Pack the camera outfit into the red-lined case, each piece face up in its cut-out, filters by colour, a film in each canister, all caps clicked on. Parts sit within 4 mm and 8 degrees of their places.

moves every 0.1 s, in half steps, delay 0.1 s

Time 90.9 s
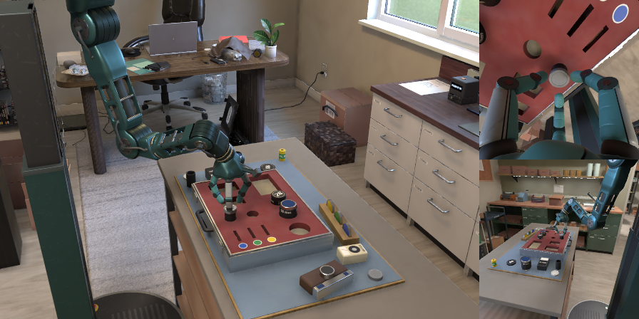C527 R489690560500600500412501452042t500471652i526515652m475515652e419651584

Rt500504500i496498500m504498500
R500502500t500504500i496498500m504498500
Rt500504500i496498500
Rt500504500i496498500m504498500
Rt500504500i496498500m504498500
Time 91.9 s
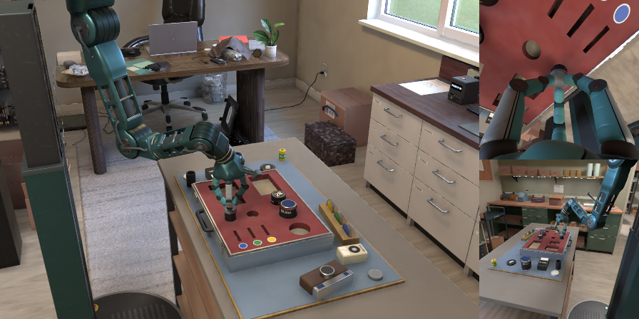C527 R489691560500600500412501452016t500484652i514508652m486508652e419651585

Rt500504500i496498500m504498500
R500502500t500504500i496498500m504498500
R500506500t500504500i496498500m504498500
R499510502t500504500i496498500m504498500
R499514502t500504500i496498500m504498500
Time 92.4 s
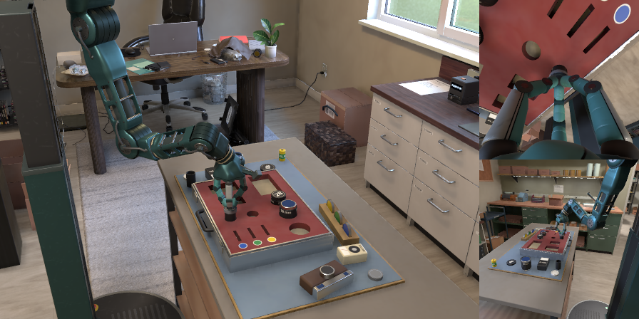C527 R489691559501600500412501452005t500489652i510506652m491505652e419651585

R499520502t500504500i496498500m504498500
R499524502t500504500i496498500m504498500
R499528502t500505497i493496496m507496496
R499532502t500518489i478487484m522487484
R499536502t500528481i467481470m533481470
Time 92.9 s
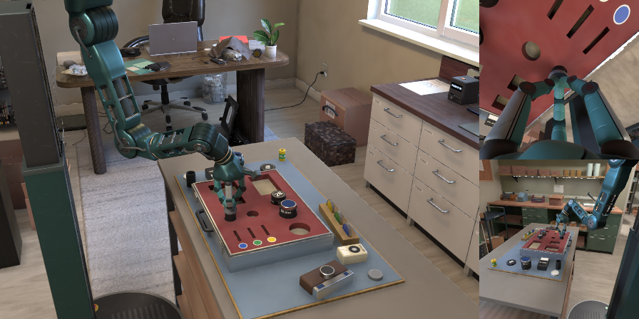C527 R489692559502600500412502452000t500492652i507504652m493504652e419651585

R498534503t500529479i465480467m535480467
R496534502
hold
hold
R496528502t500522484i471483474m529483474
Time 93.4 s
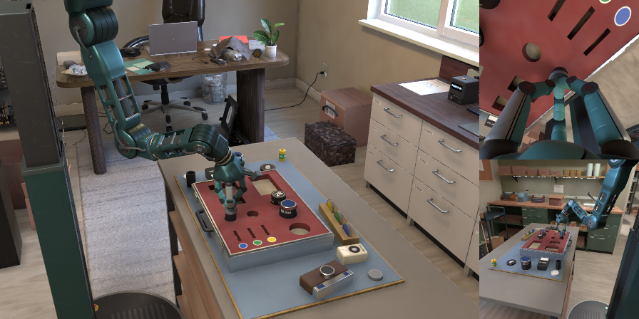C527 R489692559503600500412502452000t500494651i505503651m495503651e419651585

R495520504t500498497i494497493m506497493
R496512502t500471502i525514502m475514502
R496502502t500465503i531518503m469518503
R497486505t500465504i535520504m465520504
R497474510499496502500t500473501i531518501m470517501
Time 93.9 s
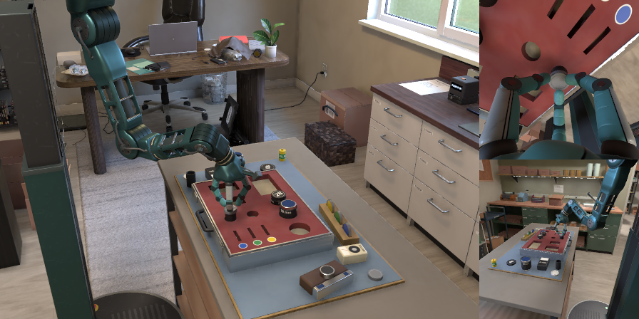C527 R489691560500600500412501452055t500463653i530517653m470517653e419651585

R497464521500490500500t500488499i514508499m487508499
R494464536500482500500t500496500i504502500m496502500
R490478555500472500500t500501500i498499500m502499500
R487492567500466500500
R488504574500464500500i498499500
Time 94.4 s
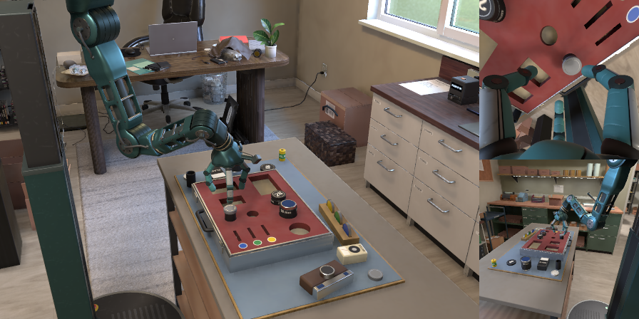C527 R487685569501600500421500438081t500452653i543525652m458524652e419651586

R488510574500464500500
R488514574502464501500
R488514574502464501500
R487514572500464500500
R487514572500464500500
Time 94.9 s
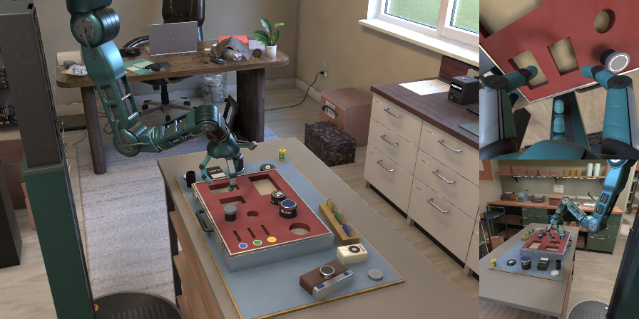C527 R484687589501600500446500416080t500452653i542524652m458524652e415653592

R486516573502464501500
R488516574502464501500
R489514573502464501500
R489514573500464500500
R489514573500464500500
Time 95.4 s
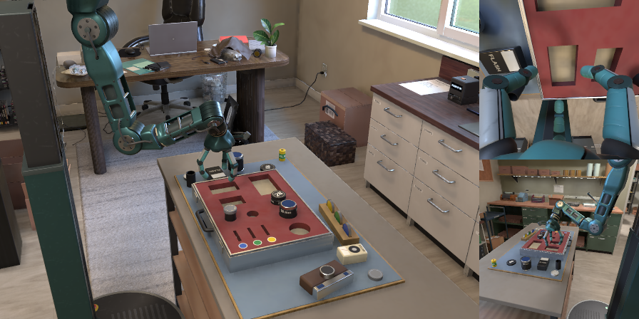C527 R480691609500600500478500403080t500452653i542524652m458524652e413653596

R488514574502464501500
R488514574502464501500
R487514572502462501500
R487516572502464501500
R488518570503466499500
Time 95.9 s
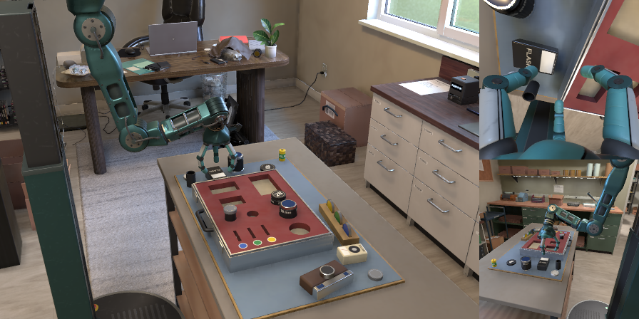C527 R477696631500600499516499401080t500452653i542524652m458524652e416653601

R490518564501468498500
R491520553500474500500
R493516538502482501500
R495512523502488501500
R498506511
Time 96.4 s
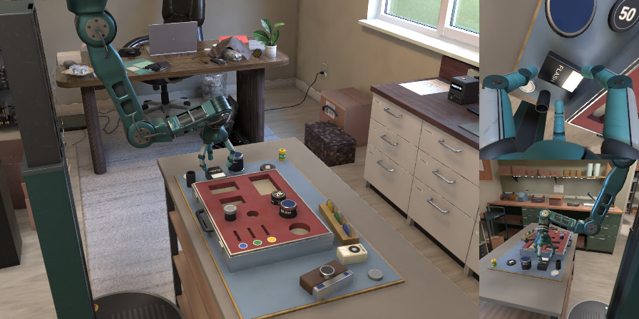C527 R474700643500600500536500407080t500452653i542524652m458524652e419652605

hold
R500500500
hold
hold
R501514498
R501530498501502498500
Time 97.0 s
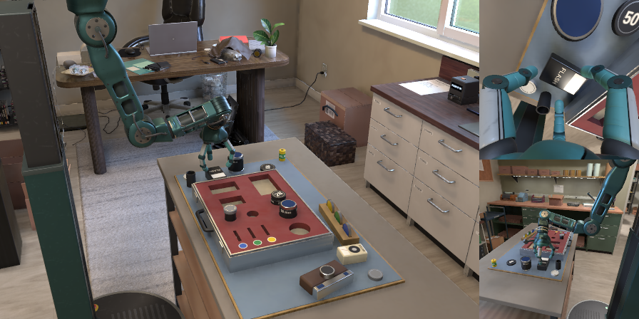C527 R474701644500600500537500407080t500452653i542524652m458524652e420652605

R500534500
R500528500
R500522500
R500518500
R500510500
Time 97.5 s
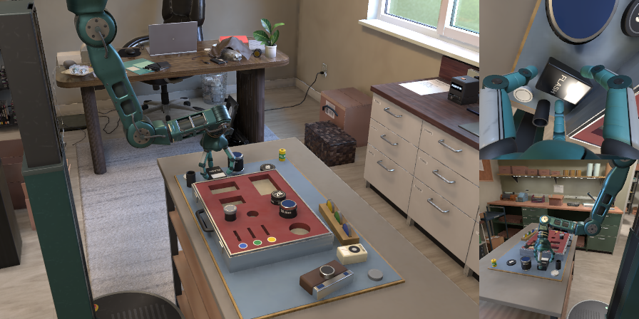C527 R475709644500600500536500407080t500452653i542524652m458524652e419652605

R500504500
hold
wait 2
Rt500506500i495497500m505497500
Rt500511500i491495500m509495500
Rt500503500i496497500m504497500
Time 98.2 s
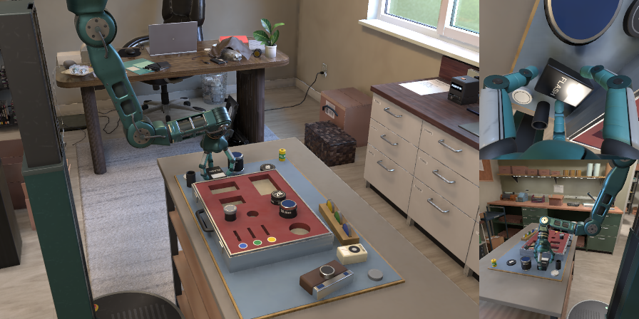C527 R475709644501600500536500407071t500457653i538522653m462522652e419652605

Rt500501500
Rt500501500i499499500m501499500
Rt500508499i492495499m508496499
Rt500513497i486492496m514492496
Rt500514496i484490495m516491495
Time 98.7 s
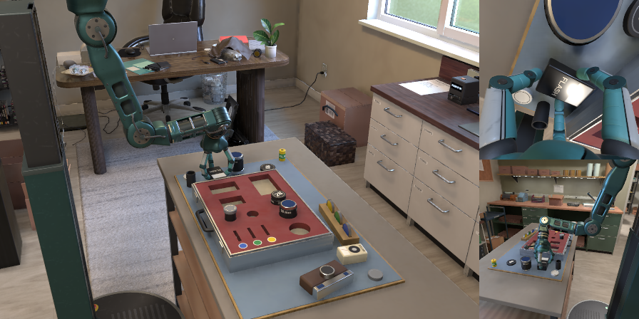C527 R475709644501600500536500407063t500461653i535520653m465520652e419652605

Rt500512497
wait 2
R499486502
R500468500
R500446496500504500500
R502432492499510502500
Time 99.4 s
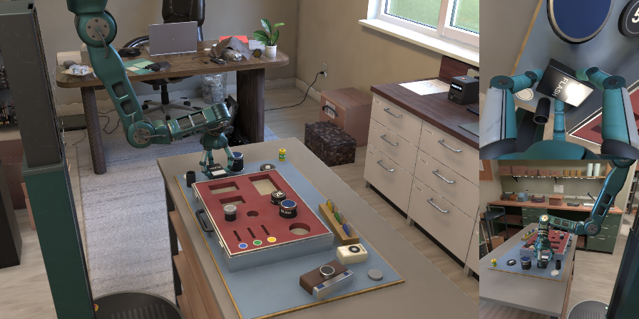C527 R475703644501600500535500406061t500462652i534520652m466520652e419652605

R504430486499520502500
R505440480500528500500
R506460475500532500500
R507476474500536500500
R508488472500538500500
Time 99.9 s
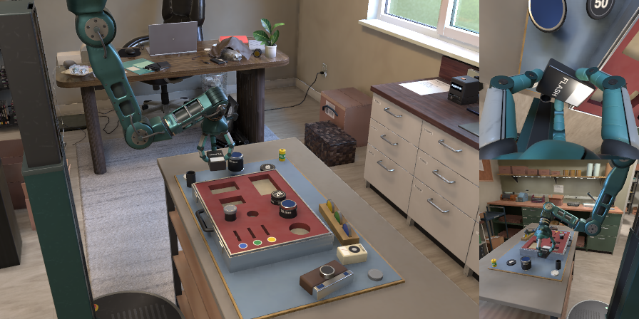C527 R476690638500600501510501401061t500462652i534520652m466520652e417652603

R508496472500536500500
R508498472497536501500
R508498472498538499500
R508500472500538500500
R508502472500536500500
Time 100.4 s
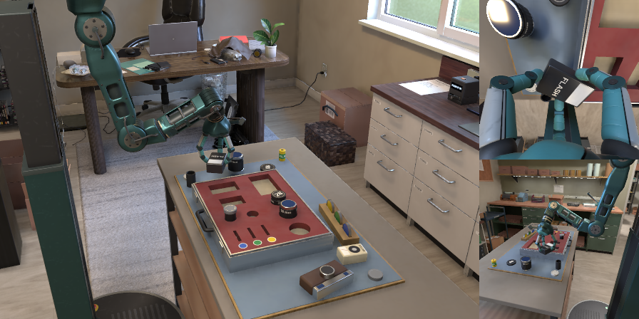C527 R478689631500600500478500402061t500462652i534520652m466520652e414653601

R508500472498536499500
R508500472498536499500
R508500472500536500500
R508500472500536500500
R508500472498538499500
